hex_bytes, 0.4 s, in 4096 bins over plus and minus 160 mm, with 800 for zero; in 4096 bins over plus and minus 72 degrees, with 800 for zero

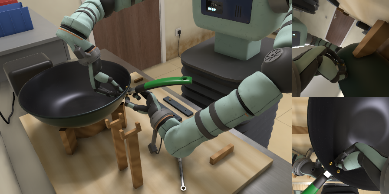R -102 392 620, 86 46 -20, -46 88 7, 0, tips 11 38 103, 18 44 105, 4 44 105. L -85 400 618, -91 -33 23, -29 12 -95, 5, tips 15 -27 91, 15 -52 92, 6 -37 62. Base. Camera 1397, -4 56 83, 100 7 0

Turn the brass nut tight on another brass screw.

800800800800800800FFF8008008008008008008008008007FD7F48007F87FD813FFF8007F280180484D802800800800800800800
